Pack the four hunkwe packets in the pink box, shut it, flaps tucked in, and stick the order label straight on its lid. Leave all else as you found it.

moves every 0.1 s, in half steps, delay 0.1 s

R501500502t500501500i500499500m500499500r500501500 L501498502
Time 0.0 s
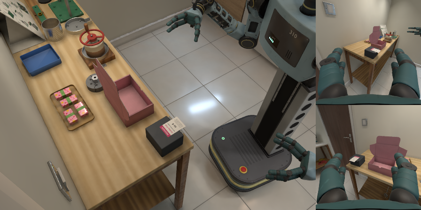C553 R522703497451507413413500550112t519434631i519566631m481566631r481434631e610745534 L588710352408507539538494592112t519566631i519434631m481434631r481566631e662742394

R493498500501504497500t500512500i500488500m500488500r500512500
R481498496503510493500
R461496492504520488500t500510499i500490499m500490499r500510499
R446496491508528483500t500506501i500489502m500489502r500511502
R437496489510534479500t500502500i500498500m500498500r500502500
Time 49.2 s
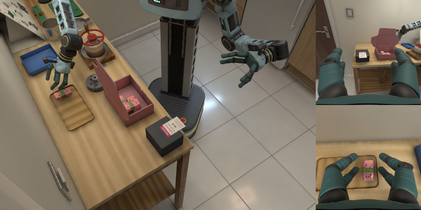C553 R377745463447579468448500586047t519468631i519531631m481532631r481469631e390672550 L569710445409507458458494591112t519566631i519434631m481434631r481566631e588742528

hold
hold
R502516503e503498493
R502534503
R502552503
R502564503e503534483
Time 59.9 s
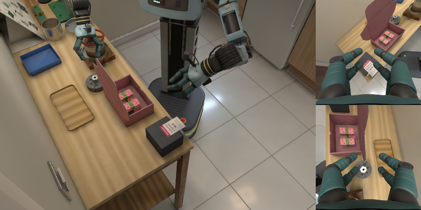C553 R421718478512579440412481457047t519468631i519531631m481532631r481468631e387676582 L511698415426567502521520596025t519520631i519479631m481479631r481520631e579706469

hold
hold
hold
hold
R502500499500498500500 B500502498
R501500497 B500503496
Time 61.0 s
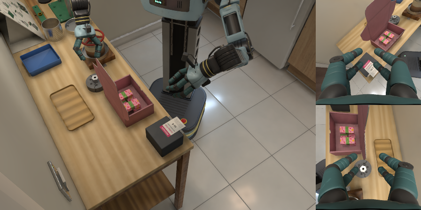C553 R421719478512580441412481456047t519468631i519531631m481532631r481468631e390675583 L510698414426567503523520595025t519520631i519479631m481479631r481520631e579706467

R498498489500494500500 B500509489
R498500489500494500500 B500510488
R498500489500494500500 B500511487
R497500488500492500500 B500511486
R496498486500492500500e498490482 B500512485
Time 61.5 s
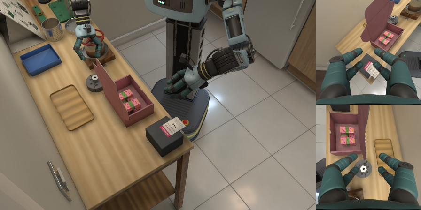C553 R421719478512580441412481456047t519468631i519531631m481532631r481468631e395675585 L508698412426567507527520594025t519520631i519479631m481479631r481520631e579706463

R496498486500492500500e498486482 B500513484
R494498484498492501500 B501514483
R496498483498490501500 B501514482
R495498482500490500500 B500515481
R495498482500490500500 B500515481
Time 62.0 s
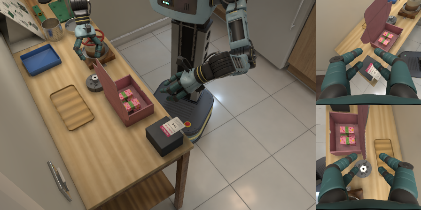C553 R421719478512580441412481456047t519468631i519531631m481532631r481468631e402673586 L505698410427567512533520592025t519520631i519479631m481479631r481520631e579706457

R495498482500490500500 B500516480
R494498480498490501500 B500516480
R494500480500490500500 B500517479
R494498480500490500500 B501517479
R494498480500488500500 B501517479
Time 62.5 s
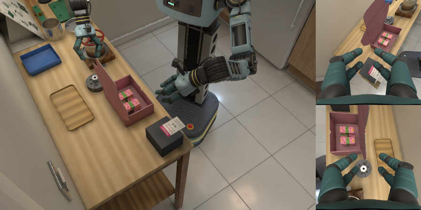C553 R421719478512580441412481457047t519468631i519531631m481532631r481468631e411672588 L501698409428567517540520589025t519520631i519479631m481479631r481520631e579706449

R493498478498488501500 B500517479
R494498480498488501500 B500517479
R495498482498490501500 B500517479
R494500480500490500500 B500517479
R494500480500490500500 B500516479
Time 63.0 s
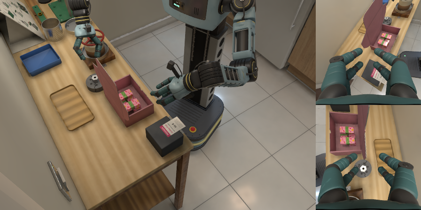C553 R421719478512580441412481457047t519468631i519531631m481532631r481468631e423671587 L496698407430567523548520585025t519520631i519479631m481479631r481520631e578706439

R494498480500490500500 B500516480
R494498480500490500500 B500516480
R495498482500490500500 B501516480
R495498482500490500500 B501515481
R495498482498490501500 B500515482
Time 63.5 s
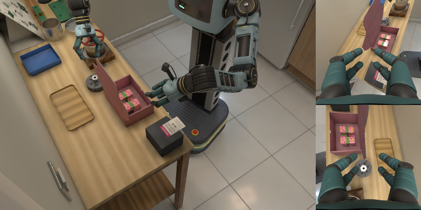C553 R421719478512580441412481457047t519468631i519531631m481532631r481468631e429670586 L492698406432567528554520582025t519520631i519479631m481479631r481520631e576706433

R493500483498490501500 B500514483
R497498485498492501500 B500513483
R497498485500492500500 B500512484
R496498486500492500500 B500512485
R496498486500492500500 B500511486
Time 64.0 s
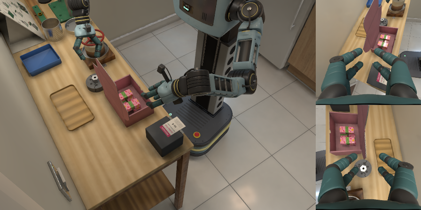C553 R421719478512580441412481457047t519468631i519531631m481532631r481468631e437670585 L489698405434567533559520578025t519520631i519479631m481479631r481520631e574706427

R497500488500494500500 B500511487
R498500489500494500500 B500510489
R499498491500494500500 B500508490
R499498491 B500507491
R496498493498496501500 B500506492
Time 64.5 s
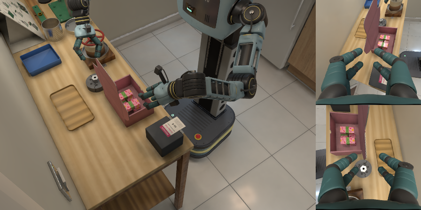C553 R421719478512580441412481456047t519468631i519531631m481532631r481468631e443671582 L487698404435567536563520575025t519520631i519479631m481479631r481520631e572706421

R498498494498496501500 B500505493
R499498496 B500504495
R501500497500498500500 B500504496
hold
B500501499
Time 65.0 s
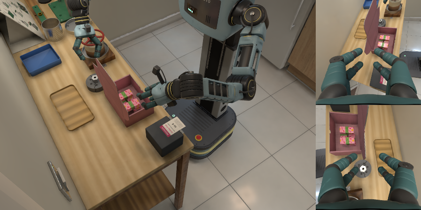C553 R421719478512579440412481456047t519468631i519531631m481532631r481468631e444671582 L485698404436567537564520574025t519520631i519479631m481479631r481520631e572706420

hold
hold
R501498502
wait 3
L503504501
Re499508496 L501512502e497510499
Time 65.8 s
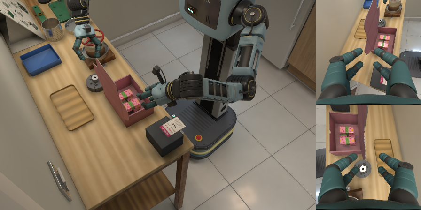C553 R421719478512579441412481456047t519468631i519531631m481532631r481468631e445671581 L485698404436567537564520574025t519520631i519479631m481479631r481520631e572706420

Re499516496 L501520502e497520499
R503496501e499524496 L504530502e496530501
Re499528496 L503536501e496536501
Re501530494 L503542501e497542499
Re501534494 L501546502e497548499
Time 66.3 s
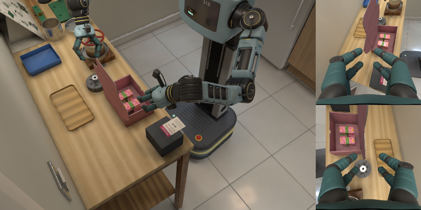C553 R420718478512579441412481456047t519468631i519531631m481532631r481468631e445674581 L485703404436567537564520574025t519520631i519479631m481479631r481520631e572710420

Re501536494 L504550502e497550499
Re500536493 L504550502e497550499
Re502534492 L503550501e497550499
R503500501e502534492 L501546502e497548499
Re502530492 L501542502e496542501
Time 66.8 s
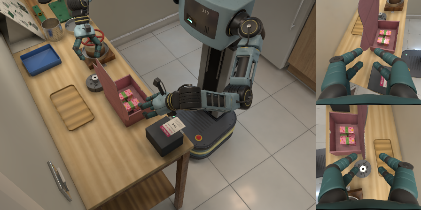C553 R421718478512579441412481456047t519468631i519531631m481532631r481468631e445682580 L486714404436567537564520574025t519520631i519479631m481479631r481520631e572723420

Re500526493 L501534502e497536499
L503528501e496528501
R502500503 L503518501
hold
hold
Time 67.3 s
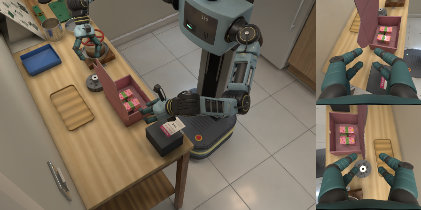C553 R421718478512579441412481456047t519468631i519531631m481532631r481468631e446686580 L485720404436567537564520574025t519520631i519479631m481479631r481520631e571728420

L502502503
hold
hold
hold
Rt500507500i500493500m500493500r500507500 L483496499497504495500
Rt500512500i500489500m500488500r500512500 L460492498492510491500
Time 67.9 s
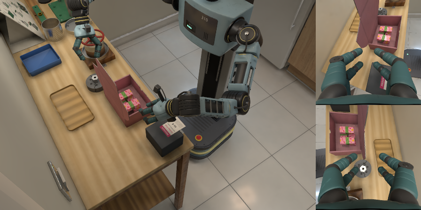C553 R421719478512579441412481456047t519468631i519531631m481531631r481468631e446686580 L485721404436567537564520574025t519520631i519479631m481479631r481520631e571728420

Rt500502500i500498500m500497500r500503500 L436488497487516484500
Rt500505498i500491498m500491498r500509498 L424488498482518481500
Rt500502500i500499500m500498500r500502500 L427488498482518481500
Rt500507499i500492499m500492499r500508499 L440488499486514486500
Rt500502501i500498501m500499501r500502501 L464492500489508491500
